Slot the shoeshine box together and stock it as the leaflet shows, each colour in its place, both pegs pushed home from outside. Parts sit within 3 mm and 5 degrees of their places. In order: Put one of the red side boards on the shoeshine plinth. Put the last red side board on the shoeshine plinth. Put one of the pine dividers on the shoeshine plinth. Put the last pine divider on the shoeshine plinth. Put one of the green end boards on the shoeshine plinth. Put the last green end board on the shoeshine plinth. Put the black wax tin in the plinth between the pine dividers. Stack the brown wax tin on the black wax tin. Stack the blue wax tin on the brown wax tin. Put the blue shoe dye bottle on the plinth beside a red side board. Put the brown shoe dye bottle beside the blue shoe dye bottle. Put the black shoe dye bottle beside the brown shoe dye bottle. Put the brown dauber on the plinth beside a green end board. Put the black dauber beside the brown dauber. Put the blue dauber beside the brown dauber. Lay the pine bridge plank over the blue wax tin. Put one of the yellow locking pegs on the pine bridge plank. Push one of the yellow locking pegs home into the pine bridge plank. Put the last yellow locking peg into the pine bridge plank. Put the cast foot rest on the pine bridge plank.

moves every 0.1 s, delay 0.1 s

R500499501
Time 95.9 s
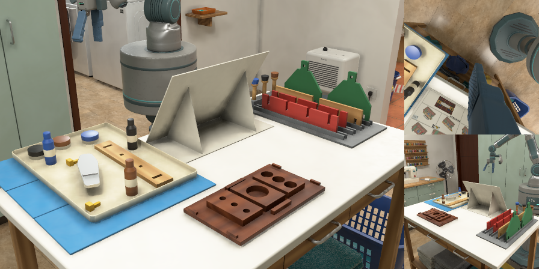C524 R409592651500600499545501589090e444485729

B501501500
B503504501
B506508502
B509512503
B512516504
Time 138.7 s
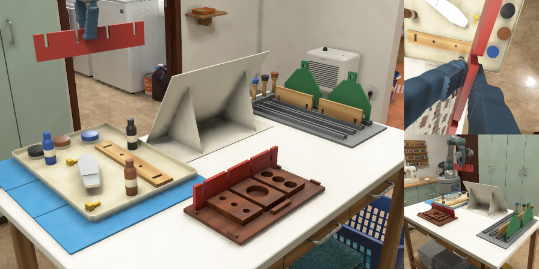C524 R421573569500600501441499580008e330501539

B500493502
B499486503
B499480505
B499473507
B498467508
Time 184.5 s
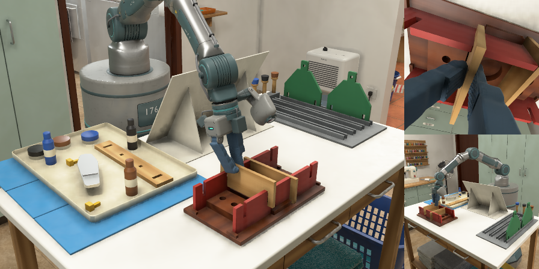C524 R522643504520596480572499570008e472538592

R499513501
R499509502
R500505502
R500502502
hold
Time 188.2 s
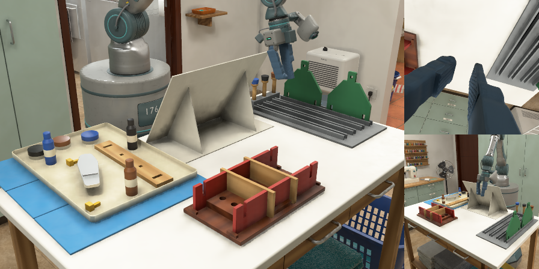C524 R570610605521595478572500569023e483497653

R517496552
R517497551500500499500
R517497551
R516497551500500499500
R516498552
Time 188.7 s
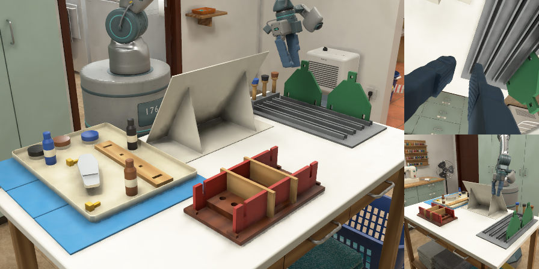C524 R580609636522595477573499569023e487497665

R516498552500500499500
R516499551499500499500
R515499551
R515500552500500499500
R515501552
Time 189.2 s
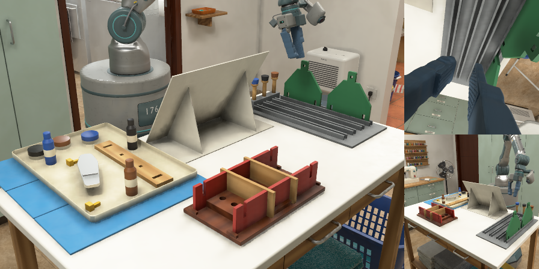C524 R589609664523594476573500568023e492500677

R514501552500500499500
R512501546
R509500535500500499500
R505499521
R501499509
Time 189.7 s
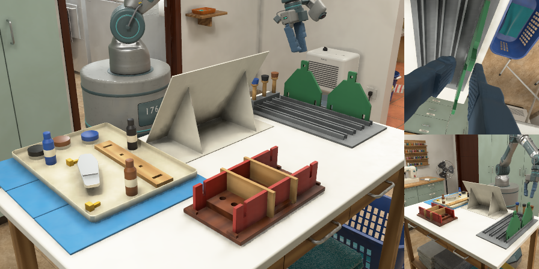C524 R595610685523594475573500568023e497505686

hold
hold
hold
hold
R498498499
R497498498
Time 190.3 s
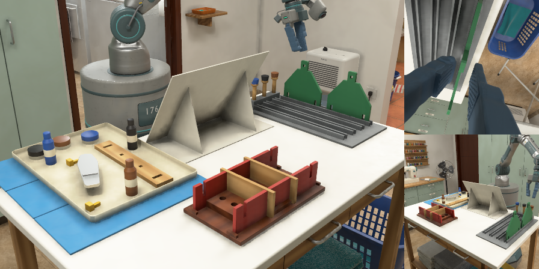C524 R595610685524594476573499568023e497505686

hold
hold
hold
R497507499
R496515499
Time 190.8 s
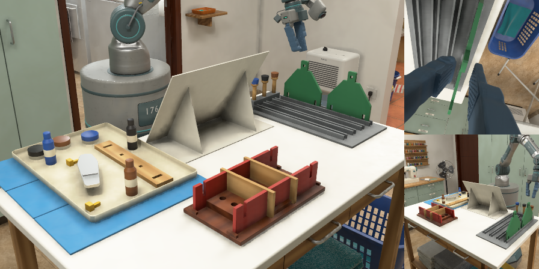C524 R595611685524594476573499568023e497505686

R497523499
R498526500
R498530500
R498529500
R498527500
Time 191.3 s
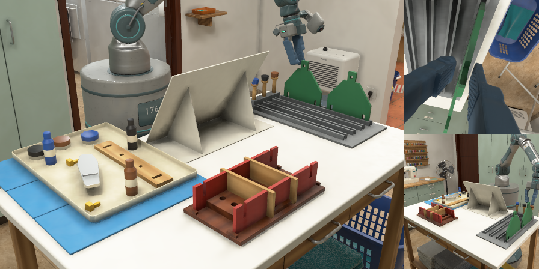C524 R595628685524594476573499568023e503510687

R498522499
R497515499
R496507498
R496502499
hold
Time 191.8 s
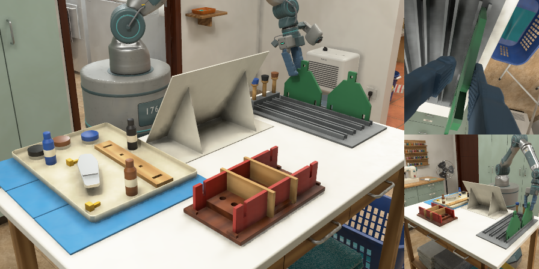C524 R594634684524594476573499568023e506513687

hold
R499499500500500500477
hold
hold
hold
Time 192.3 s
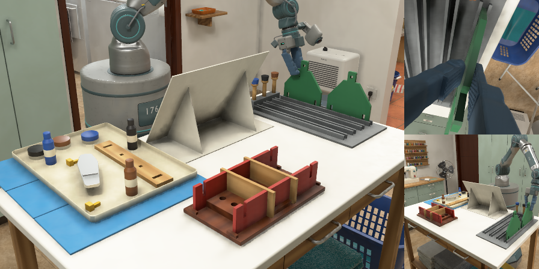C524 R594634684524594476573499568008e506513687

R499496500
R499486500
R499473500
R498458500
R498448499
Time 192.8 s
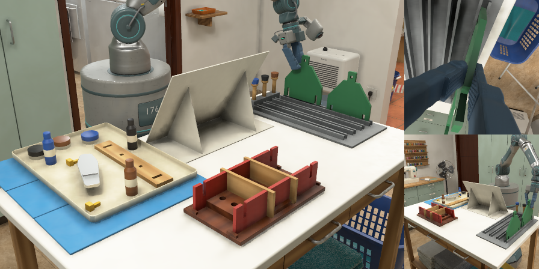C524 R594625684524594476573499568008e502509687

R497444495
R496448488
R492462473
R487478458
R484491449
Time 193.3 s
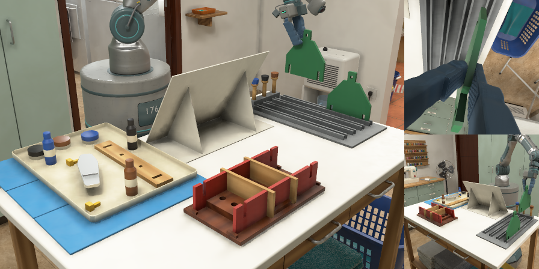C524 R591603673524594476573499568008e491499680

R483496447
R482498447499500500500
R482498447
R481498446
R481498446
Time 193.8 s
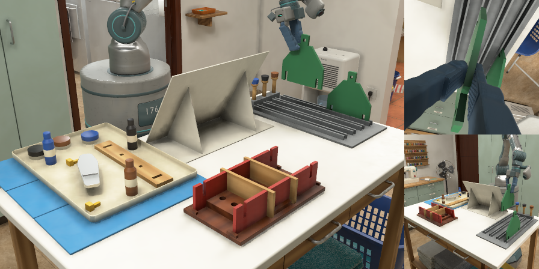C524 R583602644524594476573499569008e485495669

R480498447
R480498448
R479498448
R479498448
R478498448
